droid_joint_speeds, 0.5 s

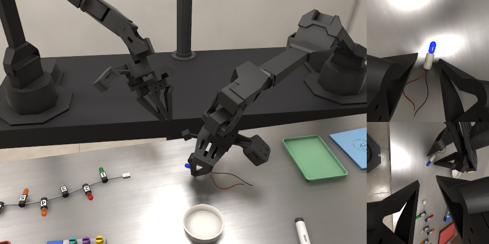R joints 61 2 116 -30 33 141, 322 -110 106, 49 33 -81, 70 41 59, 30. L joints 52 57 36 15 81 112, 396 -38 13, -12 -24 -96, -88 47 -1, 36. Camera 927 -143 559, -78 10 -61, 12 99 1

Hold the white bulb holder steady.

[0.00, 0.00, 0.00, 0.00, 0.00, 0.00, 0.55, 0.00, 0.03, -0.06, 0.00, 0.04, 0.01, 0.97]
